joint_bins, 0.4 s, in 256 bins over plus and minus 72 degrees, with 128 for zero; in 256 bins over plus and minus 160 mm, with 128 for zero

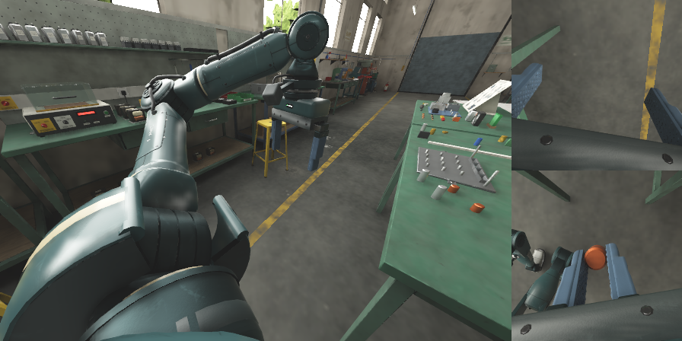R joints 151 81 -117 119 -68 94 9, 365 -327 1044, 28 19 -94, 53 -85 -1, 21. L joints 144 69 -112 112 119 -110 45, 341 327 1060, 0 0 -100, 0 100 0, 110. Torso joints 280. Base. Head 57 32. Camera 78 76 1231, 46 72 -52, 84 -54 0

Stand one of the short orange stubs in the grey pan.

128 128 128 128 128 128 128 1 128 128 128 128 128 128 128 255 128 128 139 127 128 128
